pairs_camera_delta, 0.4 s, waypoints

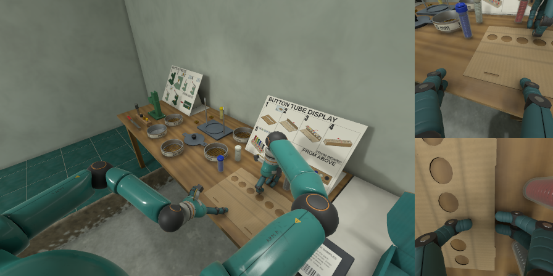R 245 211 802, -1 85 52, 78 -32 54, 36, tips 0 -27 130, 12 26 131, -12 26 131. L 6 243 747, 46 7 89, 81 37 -45, 126, tips 0 75 146, 12 -74 147, -12 -74 147. Base. Camera 646, -6 -82 -57

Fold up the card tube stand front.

R: position x=+2 y=+1 z=+3 rotation rx=+0.0 ry=-0.1 rz=+0.1 grip=+1 thumb thumb_x=+0 thumb_y=+0 thumb_z=+0 index index_x=+0 index_y=+0 index_z=+0 middle middle_x=+0 middle_y=+0 middle_z=+0 | L: position x=+1 y=+11 z=+8 rotation rx=+1.1 ry=-2.4 rz=+3.2 thumb thumb_x=+0 thumb_y=+0 thumb_z=+0 | base forward=+0 left=+0 turn_left=+0.0
